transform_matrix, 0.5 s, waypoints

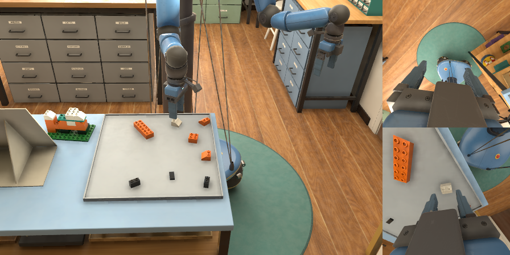R 306 -370 929, 0 0 -100, -42 91 0, 47. L 551 217 1007, 0 0 -100, 0 -100 0, 94. Base. Camera 1158 -1092 1698, -58 55 -60, 67 74 2
right matrix: -0.908 -0.418 -0.002 0.306 -0.418 0.908 -0.002 -0.370 0.002 -0.001 -1.000 0.929; gripper: 0.047
left matrix: 1.000 0.000 -0.001 0.551 0.000 -1.000 0.000 0.217 -0.001 0.000 -1.000 1.007; gripper: 0.094
base: 0.000 0.000 0.000

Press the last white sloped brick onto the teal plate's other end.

right matrix: -0.908 -0.418 0.000 0.308 -0.418 0.908 0.001 -0.369 0.000 0.001 -1.000 0.920
left matrix: 1.000 0.000 0.000 0.551 0.000 -1.000 0.000 0.217 0.000 0.000 -1.000 1.007
